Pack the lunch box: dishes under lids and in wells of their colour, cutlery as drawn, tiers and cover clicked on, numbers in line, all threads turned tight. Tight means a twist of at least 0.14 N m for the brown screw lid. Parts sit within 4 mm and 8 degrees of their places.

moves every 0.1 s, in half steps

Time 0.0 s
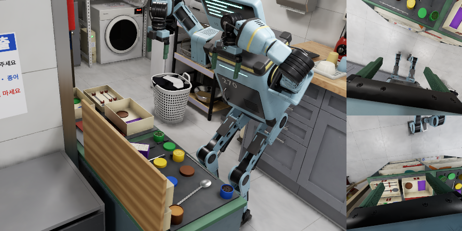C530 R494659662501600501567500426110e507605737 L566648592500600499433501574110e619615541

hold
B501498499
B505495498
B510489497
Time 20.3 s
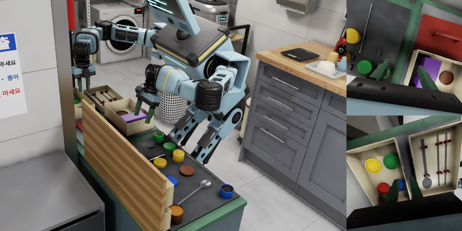C530 R405709652500600501581499559028e417651728 L483706583477595480436501577073e544648538

L580514406504490495500
L580516406504490495500
L580518406502492496500e632514489
L579518407503492498500e632512502
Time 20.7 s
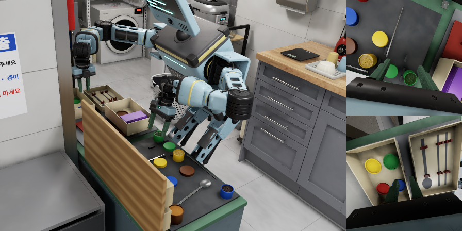C530 R405709652501600501581499559028e417652728 L500710563481596481431501573073e572653532

L578516405503490498500e629518512
L579516404502490496500e620516520
L580520406502490496500e606514528
L579516407502490496500
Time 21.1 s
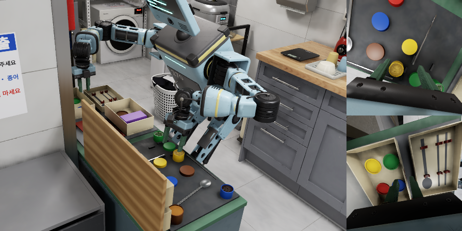C530 R405709652501600501581499559028e417652728 L516714542484597482426500567073e598656536

L575516409502492496500
L570516416503492498500
L554512437503494498500
L535508460500496497500
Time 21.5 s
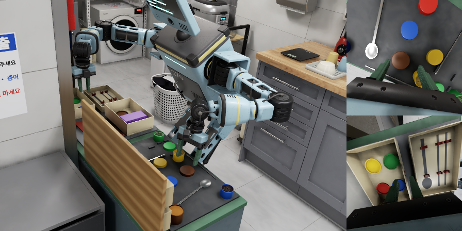C530 R405709652500600501581499559028e417652728 L530717527487598484423500564073e613658543

L513502481499498498500
L503500493
hold
hold
L500514500500500500508
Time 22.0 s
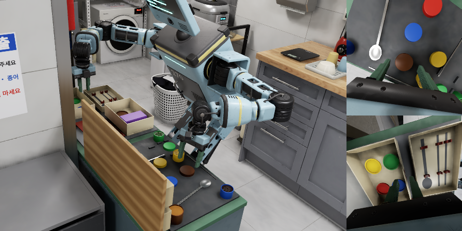C530 R405709652500600501581499559028e417652728 L531717525488598484423501563073e614658543

L498532501
L498548501
L498554501
L501542502
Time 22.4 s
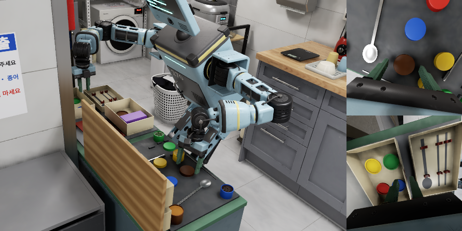C530 R405709652500600501581499559028e417652728 L530726525488598484423501563081e613659543

L500524500
L500510500
hold
hold
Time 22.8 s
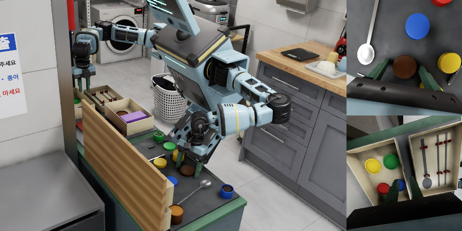C530 R405709652500600501581499559028e417652728 L530729525488598484423501563081e613660542

L500500500500500500460
L500500500500500500460
L500500500500500500460
L500500500500500500460
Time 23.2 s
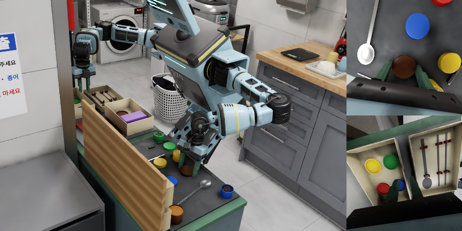C530 R405709652500600501581499559028e417652728 L530729525488598484423501563060e613660542

L499498498500500500490
L499490491500500500490
L497478478500500500490
L491468450
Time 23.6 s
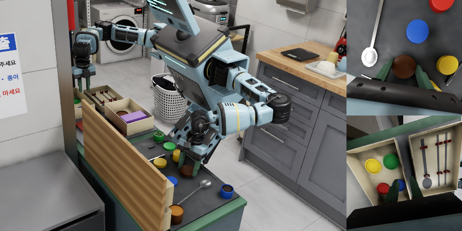C530 R405709652500600501581499559028e417652728 L530727523488598484423501563059e613659542

L484460423
L479462402
L477466389
L476472384e443488475
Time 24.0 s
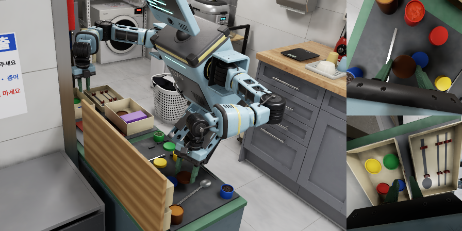C530 R405709652500600501581499559028e417652728 L525718501488598485423500563059e605658539

L476474384e437486476
L477472381e427484476
L479474385
L479474395
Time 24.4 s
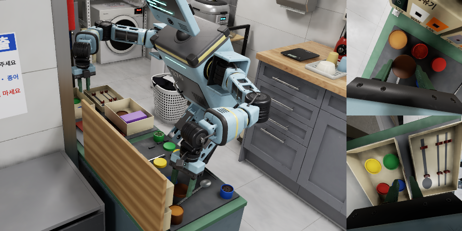C530 R405709652500600501581499559028e417652728 L520713476488598485423500563059e589655534

L480480406
L485484424
L491488445497500500500
L494494467
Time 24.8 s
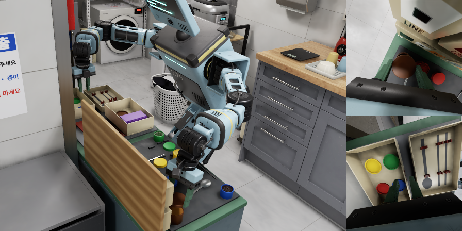C530 R405709652500600501581499559028e417652728 L517710462488598484423500564059e572655532

L498498487
hold
hold
L500502500500500503500
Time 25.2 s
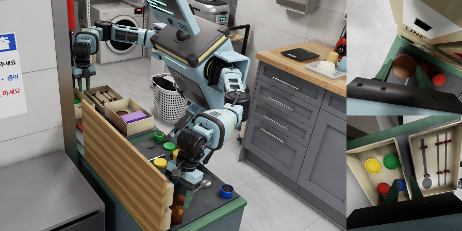C530 R405709652500600501581499559028e417652728 L517710461488598484423501564059e570655532

L501512502498500514500
L505522504496500522500
L508526504497500524500
L505524504498500518500
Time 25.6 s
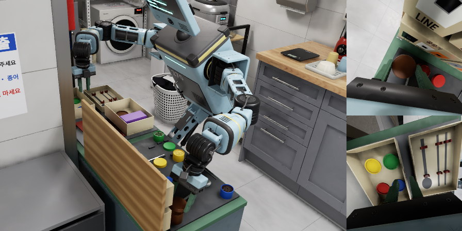C530 R405709652500600501581499559028e417652728 L518714462474595482423491564059e579658532

L501524502498500511500
L500522500
L500516500
L497508500
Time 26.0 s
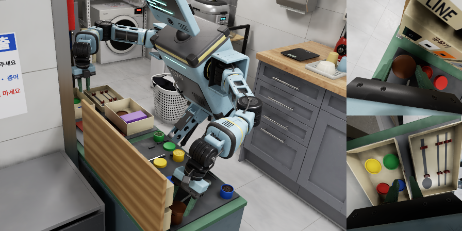C530 R405709652500600501581499559028e417652728 L518718462471594481424489564059e582660533

L492502499
L487500499502500499500
L490502500503500490500
L494504499502500482500
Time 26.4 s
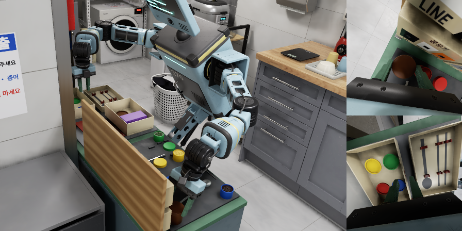C530 R405709652500600501581499559028e417652728 L516718462475595483423491564059e578660532

L497506500501500477500
L500506500501502477500
L500506500501510487500
L500506500501522494500
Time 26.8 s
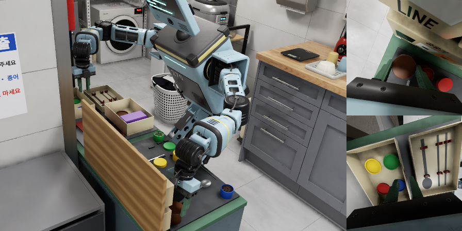C530 R405709652500600501581499559028e417652728 L516719462486598484425501566059e570659532

L502506499499536498500
L503508500499548498500
L503508500499552498500e486500498
L502508499499552498500
